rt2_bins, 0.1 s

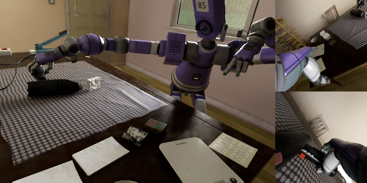R 392 -880 84, -7 -50 -87, 76 -58 28, 44, tips 15 20 124, 23 79 126, 6 78 126, -10 43 55. L 470 50 213, 0 0 -100, -77 64 0, 67, tips 19 -7 124, 27 -142 99, 5 -35 72, -9 -33 67. Camera 1246 -301 430, -91 -6 -41, -11 99 9

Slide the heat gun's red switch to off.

0 129 127 122 128 128 128 177 128 128 128 128 128 128 128 128 128 128 128 128 128 128 128 128 128 128 76 128 128 128 128 128 128 128 128 128 128 128 128
